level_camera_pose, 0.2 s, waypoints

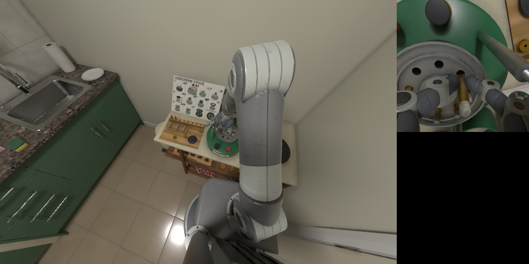R 155 752 498, -3 100 8, -77 -7 63, 7, tips 0 -17 175, 30 100 175, 0 13 178, -30 99 175. Base. Camera 1710, 0 84 54, 100 0 0
R539688374497600508423493563007t500500500i500500500m500500500r500500500 B500500500

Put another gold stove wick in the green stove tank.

R539688374497600508423493563010t500497500m500501500
